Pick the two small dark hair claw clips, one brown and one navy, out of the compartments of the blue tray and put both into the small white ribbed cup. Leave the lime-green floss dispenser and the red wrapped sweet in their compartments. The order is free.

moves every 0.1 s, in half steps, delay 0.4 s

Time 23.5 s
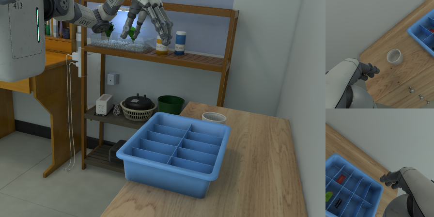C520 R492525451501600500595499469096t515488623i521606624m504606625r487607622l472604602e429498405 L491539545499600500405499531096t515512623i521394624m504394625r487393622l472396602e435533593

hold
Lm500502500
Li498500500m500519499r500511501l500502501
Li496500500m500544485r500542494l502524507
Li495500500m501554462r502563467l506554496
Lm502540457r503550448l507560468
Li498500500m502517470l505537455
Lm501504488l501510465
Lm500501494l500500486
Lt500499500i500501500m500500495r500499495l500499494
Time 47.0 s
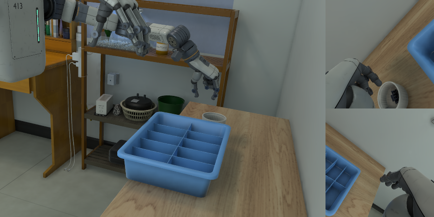C520 R479525412501600500595500469096t515488623i521606624m504606625r487607622l472604602e404506384 L541579504508598519404502528027t515482624i515424625m507457575r490460566l478461559e469532553

L450512454494502504500e501508486
L465518468494502504500
L477520479
L488514489498500502500
hold
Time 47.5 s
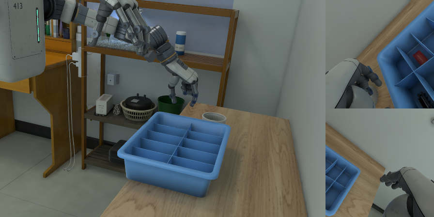C520 R479525412501600500595499469096t515488623i521606624m504606625r487607622l472604602e404506384 L522580486505599513404501530027t515482624i515424625m507457575r490460566l478461559e469536550

hold
L502522500510500496500t501506500i500494500
L504544496520500493500
L502558494522500491500t500505500
L502562496520500491500
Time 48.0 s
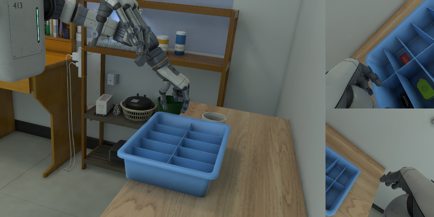C520 R479525412501600500595499469096t515488623i521606624m504606625r487607622l472604602e404506384 L516584481503599510405500530027t515482624i515424625m507457575r490460566l478461559e469537549

L500562500512500495500
L500556500
L500546500
L500536500e498508492
L500526500
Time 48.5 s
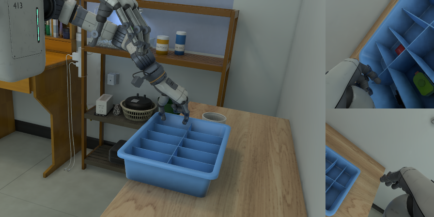C520 R479525412501600500595499469096t515488623i521606624m504606625r487607622l472604602e404506384 L517597480509596526405501530035t515488624i515418625m507457575r490460566l478461559e468543541

L500514498
L500508500
hold
hold
Ll501500501
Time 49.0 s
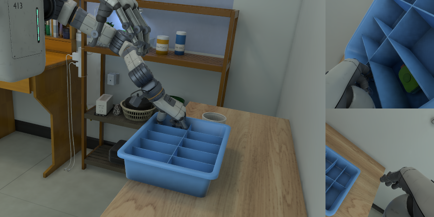C520 R479525412501600500595499469096t515488623i521606624m504606625r487607622l472604602e404506384 L517607480510596527405501530036t515488624i515418625m507457575r490460566l478461559e467546539

hold
Ri499500500m500493500r500499500
Ri497500500m500467494r500480501l501492504
Ri495500500m501445473r501448487l503463506
Ri495500500m502450457r502438457l507439486
Rm502474461r502460447l506448460 Ll499500500
Rl504475456
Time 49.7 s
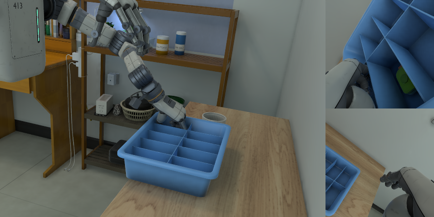C520 R479525412501600500595499469096t515488623i520606624m504601625r487605622l472604602e404506384 L517608480510596527405501530036t515488624i515418625m507457575r491460566l479461560e467546539

Rm500498493r501499488
Rm500499495r500500498
Rr500500498
Rt500501501i500498501r500500497l500501496
R502502504t500512502i500483502 L500496500
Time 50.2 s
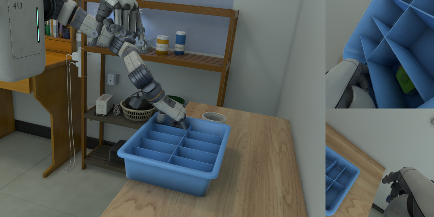C520 R479525412501600500595499469072t515488623i515605624m506544578r490540569l479538565e404506384 L517608480510596527405501530036t515488624i515418625m507457575r491460566l479461560e467546539

R506504510t500512501 L500490500
R507504514t500513501i500488500 L500474498
R509504516i500491499 L500458498
R507504514i500496500 L500440500
R507504514t500503498i500496500 L500420500
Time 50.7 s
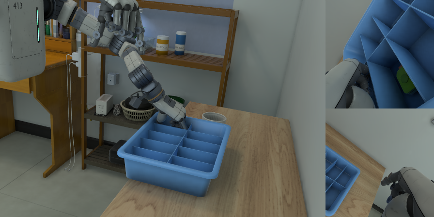C520 R479525413501600500595499469061t515493624i515594626m506543574r490540567l478539560e405506384 L517607480510596526405501530036t515488624i515418625m507457575r491460566l479461560e467546539

R517510531t500507499i500498500 L498408506
R530516553t500503500i500493500r500500499 L495402514498500502500e513454523
R541522574498500500500t501516499i502480497m500500497r500500497l501500498 L495404532496500502500
R542522580t500506500i500495500m500500499r500500499l501500500 L489414554496500502500
R544524582t499500500i499507501m500500501r500500501 L485426571494500504500
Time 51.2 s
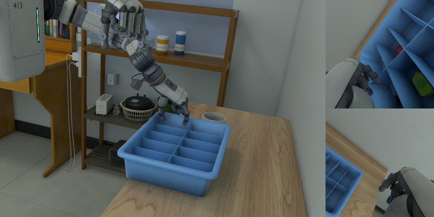C520 R482526417501600500595499469043t515506625i515583625m506543574r490540567l478539559e408506386 L517592480510596526405502530036t515488624i515418625m507457575r491460566l478461560e469541541

R544526582498500498500t499495500i499512501e558496555 L484440583492500504500
R544530584e555500559 L484452593492500504500
R544528582e553502565 L481462599492500504500
R544532580i500501500e549504568 L481468599492500506500
R542534580498500500500 L481470599494500506500
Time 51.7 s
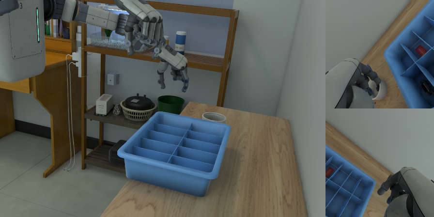C520 R494533440500600499595499469034t515513625i515580626m506543574r490540566l479539559e426505399 L514567496508597521405502530036t515488624i515418625m507457575r491460566l478461560e468529559

R542538582 L481468601494500504500
R542538578 L479470599492500504500
R541544574 L482472593492500504500
R537552572498498498500 L484474585494500504500
R531554558 L487480567494500504500
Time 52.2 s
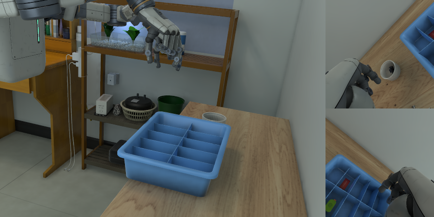C520 R505541460500600497595499469036t515512624i515582625m506543574r490540566l479539559e437506414 L509558520505599514405501530036t515488624i515418625m507457575r491460566l478461560e456524579

R524552543 L489484554494500502500
R515546527 L494490534
R507538514 L499496514
R504526506
hold
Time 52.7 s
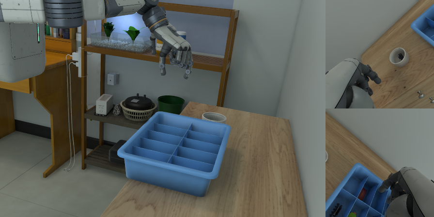C520 R515555478500600496595498470036t515512624i515582625m506543574r490540566l479539559e445512435 L505551542503600507405500531036t515488624i515418625m507457575r491460566l478461560e436517594

hold
hold
R500500498
hold
hold
hold
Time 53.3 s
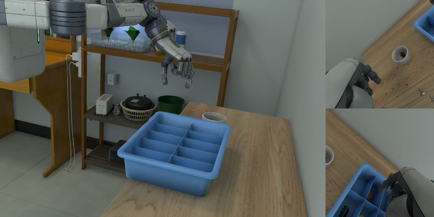C520 R517561481501600496595498470036t515512624i515582625m506543574r490540566l479539559e445516440 L505550545502600507405500530036t515488624i515418625m507457575r491460566l478461560e432515596

R500500498
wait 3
R500506500 L500504500
R500518500e500510502 L500518500e500514500
R500534500e500526502 L500534500e500532500
R500544500e500540502 L500546500e498542500
R500550500e500546502 L500550500e498542500
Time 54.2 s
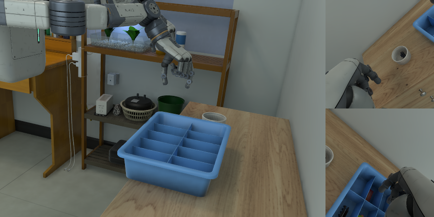C520 R517561481501600496595498470036t515512624i515582625m506543574r490540566l479539559e445516440 L505550545502600507405500530036t515488624i515418625m507457575r491460566l478461560e432515596

R500548500e500546502 L500548500e498542500
R500544500e500544502 L500544500e500542500
R500538500e500540502 L500540500e500542500
R500540500e500540502 L498540500e500542500
R500536500e500538502 L500536500e502542500
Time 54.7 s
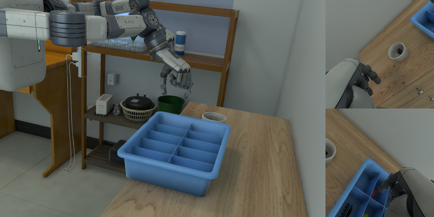C520 R517572481501600496595498470036t515512624i515582625m506543574r490540566l479539559e445527440 L505561545503600507405500530036t515488624i515418625m507457575r491460566l478461560e432525596

R500528500e500534502 L500528500e504542498
R500512500
hold
hold
hold
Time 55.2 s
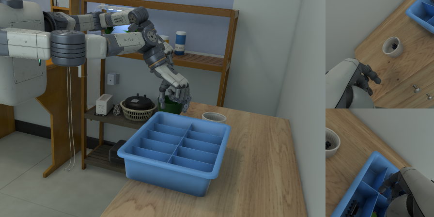C520 R517582481501600496595498470036t515512624i515582625m506543574r490540566l479539559e445536440 L504571545502600507405500530036t515488624i515418625m507457575r491460566l478461560e432535596

hold
R500502500 L500502500
R500512500e500512502 L500512500e500510500
R500528500e500528502 L500528500e500528500
R500540500e500540502 L500540500e500540500
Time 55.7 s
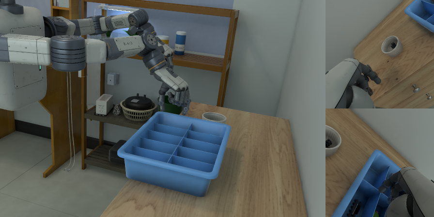C520 R517584481501600496595498470036t515512624i515582625m506543574r490540566l479539559e445538440 L505573545502600507405500530036t515488624i515418625m507457575r490460566l478461560e432538596

R500544500e500544502 L500544500e500542500
R500540500e500540502 L500540500e500540500
R500528500e500528502 L500528500e502532500
Re502512502
hold
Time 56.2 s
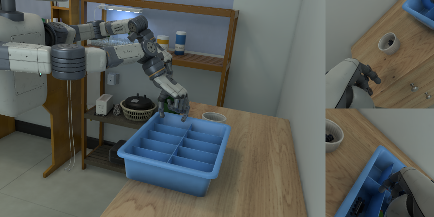C520 R517591481501600496595498470036t515512624i515582625m506543574r490540566l479539559e445543440 L505579545502600507405500530036t515488624i515418625m507457575r491460566l478461560e432543596

hold
hold
hold
R504508506490502504500
R508518510480502507500
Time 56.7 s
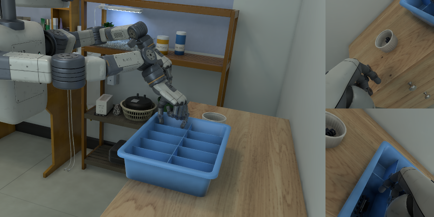C520 R517595481501600496595498470036t515512624i515582625m506543574r490540566l479539559e445549440 L505584545503600507405500530036t515488624i515418625m507457575r490460566l478461560e432549596

R509526512476502507500
R508530508478504507500
R504536506486502503500
R502538502
R502534498500500500500
R500522500
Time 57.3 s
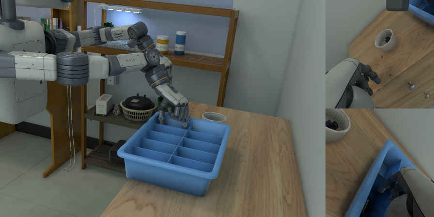C520 R518598482497599485595498469036t515512624i515582625m506543574r490540566l479539559e446550450 L505584545502600507405500530036t515488624i515418625m507457575r490460566l478461560e432549596

R500512502
R500504500
hold
hold
Rt500506500i500494500
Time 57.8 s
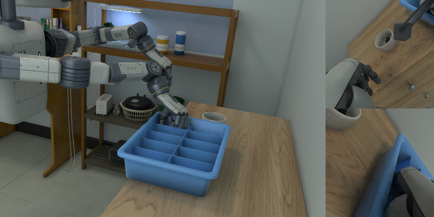C520 R519607482495598479595498468036t515512624i515582625m506543574r490540566l479539559e445554457 L505584545502600507405500530036t515488624i515418625m507457575r491460566l478461560e432549596

Rt500512500i500488500
Rt500512500i500488500
Rt501500500i500496500
Rt501501499m500500498r500501498l500500499
Rm500500497r500500497l500500498
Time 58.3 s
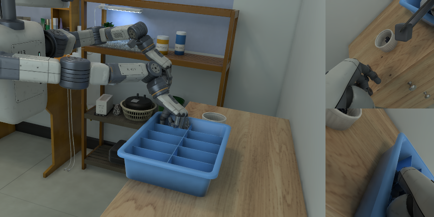C520 R519607482495598479595498468028t514517624i515576625m506543574r490540566l479539559e445555457 L505584545502600507405500530036t515488624i515418625m507457575r491460566l478461560e432549596

Rt501505499i501496499m500500497r500500497
Rt500505500m500500497r500500497l500500498
hold
hold
R500488500
R500472500
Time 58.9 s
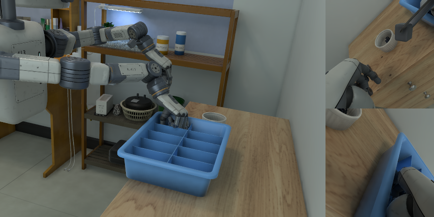C520 R519607482495598479595498468027t515517624i515575625m506543571r490540563l479540557e445555457 L505584545502600507405500530036t515488624i515418625m507457575r491460566l478461560e432549596

R500456500
R500446500
R500436494
R497430486
R488444461e506464448
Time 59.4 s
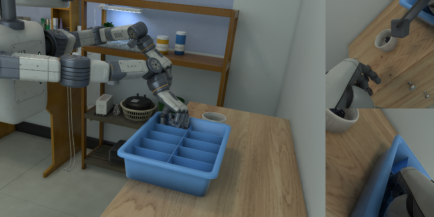C520 R519602483495598479595498468027t515517624i515575625m506543570r490540562l479540556e445552456 L505584545502600507405500530036t515488624i515418625m507457575r491460566l478461560e432549596

R479466439e506474418
R475484425e497486402
R474496423
R474508421
R477522429
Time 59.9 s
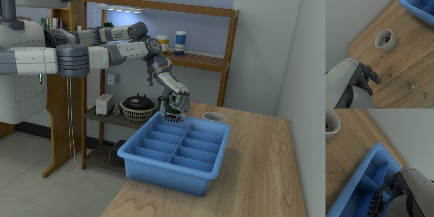C520 R516587475495598478595498468027t515517624i515575625m506543570r490540562l479540556e445543445 L505584545502600507405500530036t515488624i515418625m507457575r491460566l478461560e432549596

R482544449
R489562471
R496566490
R500558496
R500546500e502516504
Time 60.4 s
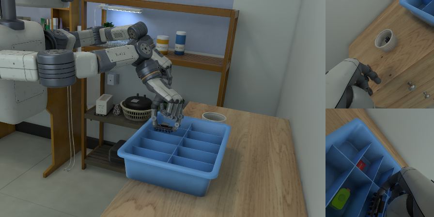C520 R510591456495598479595498468027t515517624i515575625m506543570r490540562l479540556e442546423 L505584545502600507405500530036t515488624i515418625m507457575r491460566l478461560e432549596

R500536500
R500524500
R500514500 L500500500
R500506502
hold
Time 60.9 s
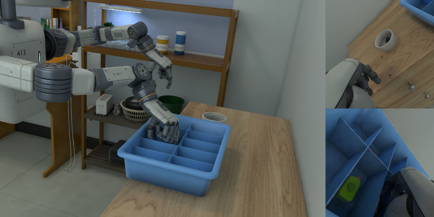C520 R509604454495598479595498468027t515517624i515575625m506543570r490540562l479540556e441552422 L505584545502600507405500530036t515488624i515418625m507457575r491460566l478461560e432548596

R500500500
hold
Rt501503500i500497500
Rt500501500i500499500 L500500496
Rt500499500i500501500 L500500490
Rt500497500i500503500 L501500488
R500498500t500496500i500503500 L500500490
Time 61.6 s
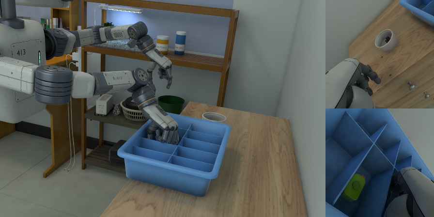C520 R509607455495598479595498468027t515517624i515575625m506543570r490540562l479540556e442554422 L505584545502600507405500530036t515488624i515418625m507457575r491460566l478461560e432548596

R500480500t500497500 L500500490
R500460500i500502500 L501500488
R500440500m500500502r500500502l500500502 L501500488
R500426500m500500503 L500500490
R498414496t501501500i500501500m500500503r500500502 L500500490
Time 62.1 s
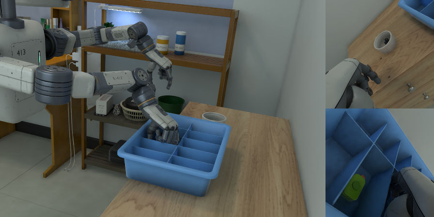C520 R509607455495598479595498468031t515514625i515578625m506543570r490540562l479540556e442553422 L505584543502600507405500530036t515488624i515418625m507457575r491460566l478461560e434549596

R494406492500498500500m500500502r500500502l500500501e492450492 L501500484
R485406477502496498500m500500502r500500502e483450473 L502500456
R474416461504496498500l501500501e472456455 L503500426
R461432442504494500500e463470436 L502500406e576518451
R453448432506492500500e453484426 L503500402e577514440
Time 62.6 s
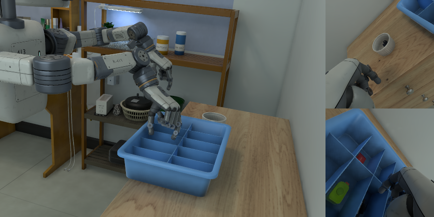C520 R509590454495598479595498468034t515513624i515580625m506543572r490540564l478540558e441546422 L505584540502600507405500530036t515488624i515418625m507457575r491460566l478461560e436549595

R448462423506492500500 L505498398502500498500
R446472419506494500500 L505500398
R446476417506492500500 L505500398
R444480417504492502500 L505498398
R444482417504492502500 L503500398500500498500
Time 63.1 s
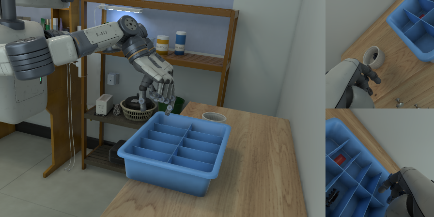C520 R499568440498598483596498474033t515513625i515580625m506543574r490540566l479539559e429536404 L505584518503600507405500530036t515488624i515418625m507457575r491460566l478461560e456555580

R446482419506492500500 L503500398e540494410
R451482428506494500500e426504461 L503500398
R459484440504494502500 L505498398
R470488457504494502500 L505500402500500498500
R478494467504496500500 L504500404
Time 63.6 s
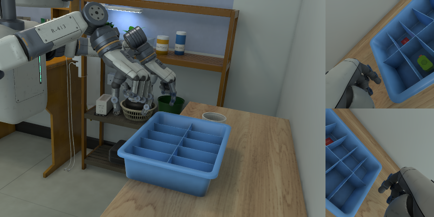C520 R484562418499599487598499481033t515513625i515580625m506543574r490540566l479539559e409539386 L506584490503600508405501530036t515488624i515418625m507457575r491460566l478461560e470556556

R487496481 L502500414
L501498432
R500500500 L502500448
L502500462
L501500480500500498500
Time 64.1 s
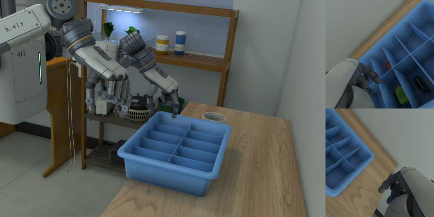C520 R475559406499600491599499486033t515513625i515580625m506543574r490540566l479539559e398540382 L507584466504600509405501530036t515488624i515418625m507457575r491460566l478461560e474555535

hold
L500500500500500500500
hold
hold
hold
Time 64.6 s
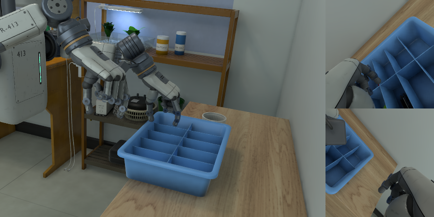C520 R474559405499600491599499486033t515513625i515580625m506543574r490540566l479539559e397540381 L507584453505599509405502530036t515488624i515418625m507457575r491460566l478461560e473553522

hold
R502500502
hold
R500500500
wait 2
L502522500508500496500t500501500i500499500
L502546500518500495500
L502564498520498495500i500499500e495512478
L502570498518498495500t500501500
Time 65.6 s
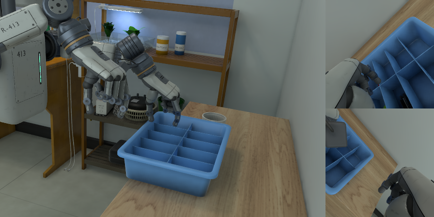C520 R475559405499600491599500486033t515513625i515580625m506543574r490540566l479539559e398540382 L507584453505599509405502530036t515488624i515418625m507457575r491460566l478461560e473553522

L502566500
L500560500
L500548500500500500500
L500540500
L500526500
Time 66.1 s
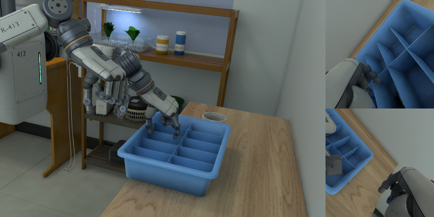C520 R475559405499600491599500486033t515513625i515580625m506543574r490540566l479539559e398540382 L508598453509597523405502530037t515489624i515417625m507457575r491460566l478461560e472558518

L500516500
L502508500
hold
L500500500
Lr499499501
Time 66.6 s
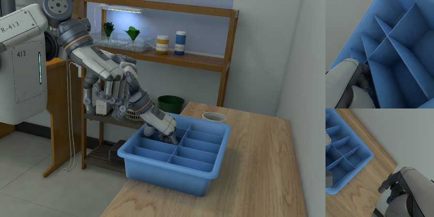C520 R475559405499600491599499486033t515513625i515580625m506543574r490540566l479539559e398540382 L508609453509597523405501530038t515490624i515417625m507457575r490460566l478461560e471563518

Lt500494500i500506500
Lt500488500i500512500
Lt500488500i500512500
Lt500490500r500500499
Lt500499499i500504499m500500499l501500499
Li501504499m500500497r500500497l501500498
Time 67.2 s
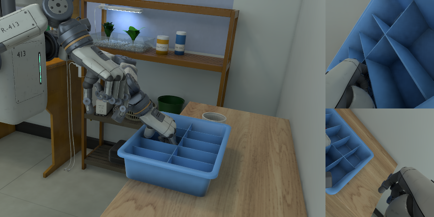C520 R475559405499600491599500486033t515513625i515580625m506543574r490540566l479539559e398540382 L508609453509597523405501530033t515487624i515421625m507457575r490459567l478461560e471563518

Ll501500497
Lt501497500i501502500m500500497r500500497
hold
hold
L500484500m500500499r500499499l500499499
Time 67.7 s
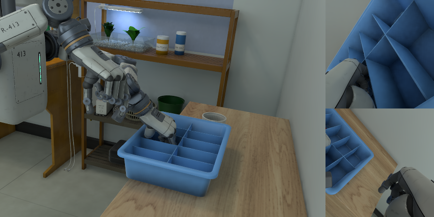C520 R475559405499600491599500486033t515513625i515580625m506543574r490540566l479539559e398540382 L508609453509597523405501530028t515484624i515426625m507457573r490459565l479461558e471563518

L500466500
L498448500
L500436502
L506422508e506454502
L513414519
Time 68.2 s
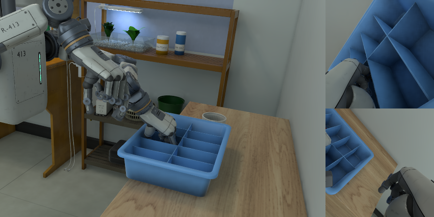C520 R475559405499600491599500486033t515513625i515580625m506543574r490540566l479539559e398540382 L508607453509597523405501530028t515483624i516425626m507457570r490459562l479460556e471563518

L528428539
L545454562
L557476575
L560490579
L560500581
